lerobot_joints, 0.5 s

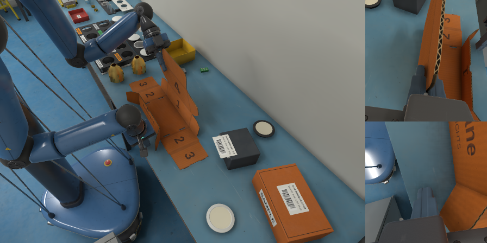R joints -3 -20 123 12 -93 -100, 341 -155 826, 16 22 -96, 95 23 21, 0. L joints 2 3 118 47 -101 -61, 475 67 988, 22 -72 -66, -97 -24 -6, 7. Torso joints 695. Base. Camera 344 -687 1578, 16 61 -77, 97 -25 0
{"right_j1.pos": -3.2, "right_j2.pos": -20.2, "right_j3.pos": 123.1, "right_j4.pos": 12.1, "right_j5.pos": -92.9, "right_j6.pos": -99.8, "right_grip.pos": 0, "left_j1.pos": 1.9, "left_j2.pos": 3.5, "left_j3.pos": 118.5, "left_j4.pos": 47.4, "left_j5.pos": -100.8, "left_j6.pos": -61.2, "left_grip.pos": 8, "t1.pos": 695.0, "forward.pos": 0.0, "left.pos": 0.0, "turn_left.pos": 0.0}

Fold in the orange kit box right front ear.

{"right_j1.pos": 8.3, "right_j2.pos": -8.5, "right_j3.pos": 112.7, "right_j4.pos": 19.8, "right_j5.pos": -100.7, "right_j6.pos": -109.6, "right_grip.pos": 0, "left_j1.pos": 2.6, "left_j2.pos": 6.4, "left_j3.pos": 113.2, "left_j4.pos": 50.4, "left_j5.pos": -104.7, "left_j6.pos": -55.9, "left_grip.pos": 1, "t1.pos": 694.1, "forward.pos": 0.0, "left.pos": 0.0, "turn_left.pos": 0.0}
